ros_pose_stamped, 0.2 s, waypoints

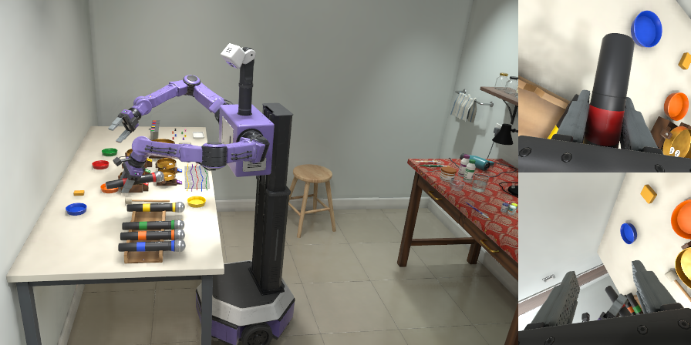R 618 -173 270, 66 59 -48, -39 -28 -88, 68. L 607 146 148, 39 -21 -90, 19 -93 30, 38. Base. Camera 678 2041 1025, -30 -87 -39, -95 31 6
right_pose: {position: {x: 0.6180, y: -0.1728, z: 0.2701}, orientation: {x: -0.775, y: 0.371, z: -0.197, w: 0.473}}
right_gripper: {position: 0.0680}
left_pose: {position: {x: 0.6074, y: 0.1460, z: 0.1478}, orientation: {x: 0.966, y: 0.125, z: 0.185, w: 0.133}}
left_gripper: {position: 0.0382}
base: {forward: 0.0000, left: 0.0000, turn_left: 0.000}

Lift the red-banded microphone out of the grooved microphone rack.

right_pose: {position: {x: 0.6143, y: -0.1696, z: 0.2699}, orientation: {x: -0.775, y: 0.370, z: -0.196, w: 0.473}}
left_pose: {position: {x: 0.6372, y: 0.1028, z: 0.1563}, orientation: {x: 0.941, y: 0.221, z: 0.170, w: 0.190}}
left_gripper: {position: 0.0000}
base: {forward: 0.0001, left: 0.0000, turn_left: 0.000}
